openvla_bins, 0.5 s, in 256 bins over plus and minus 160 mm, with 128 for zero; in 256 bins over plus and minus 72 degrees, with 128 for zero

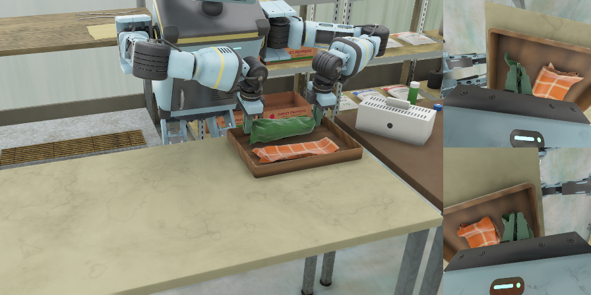R 81 -61 1543, -5 79 62, -28 -60 75, 4. L 314 -90 1597, -4 79 61, 27 60 -75, 5. Base. Camera 757, 0 -87 -49

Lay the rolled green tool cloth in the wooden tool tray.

134 156 126 115 127 123 0 131 151 131 116 127 123 0 128 128 128
